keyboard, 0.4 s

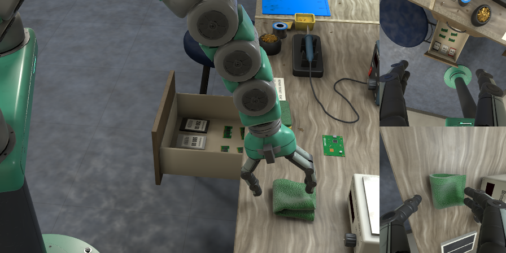R 167 745 749, 28 96 -4, 95 -29 -12, 83, tips 0 -51 146, 12 49 147, -12 50 147. L 40 575 1461, 0 100 0, 19 0 -98, 126, tips 0 75 145, 12 -74 147, -12 -74 147. Camera 1553, -1 62 78, 100 2 0

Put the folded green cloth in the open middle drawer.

R> a37 f11 w5 k1 l11 z20 thumb 0 -3 0 index 0 3 0 middle 0 2 0
